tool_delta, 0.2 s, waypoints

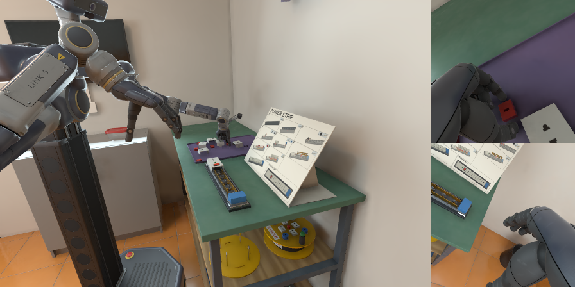R -164 141 504, 0 100 0, 98 0 18, 96, tips 15 -12 123, 21 106 124, 4 106 125, -13 107 122, -28 104 102. L 51 435 1257, 20 98 5, 27 0 -96, 22, tips 15 -21 124, 15 -72 125, 6 -44 74, -10 -40 66, -22 -39 60. Base. Camera 454, -2 33 95, 100 6 0

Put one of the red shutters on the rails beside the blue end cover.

R500500500t500500500 L500500501500500500499t500500500i500500500m500500500r500500500l500500500 B500500500
